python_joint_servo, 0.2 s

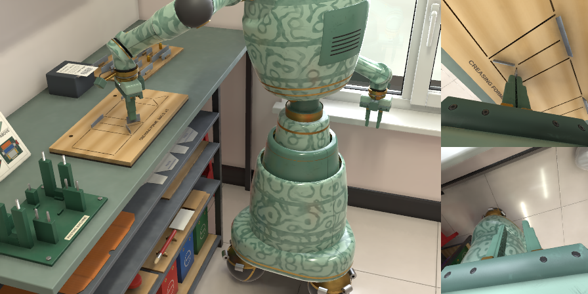R joints 34 -10 142 92 148 79 80, 3 -377 549, 1 1 -100, -87 -50 -1, 30. L joints 87 130 -113 116 103 -69 -95, 124 576 852, 0 -2 -100, 98 -17 1, 1. Torso joints 311. Base. Camera -1242 1246 1652, 69 -50 -52, -59 -80 -2
right.servo_j([0.589, -0.167, 2.477, 1.600, 2.582, 1.379, 1.393])
right.gripper.move(0.030)
left.servo_j([1.525, 2.271, -1.974, 2.027, 1.791, -1.210, -1.658])
left.gripper.move(0.001)
torso.move(0.311)
base.move(0.000, 0.000, 0.000)

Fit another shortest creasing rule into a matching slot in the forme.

left.servo_j([1.532, 2.257, -1.997, 2.017, 1.776, -1.191, -1.658])
left.gripper.move(0.000)
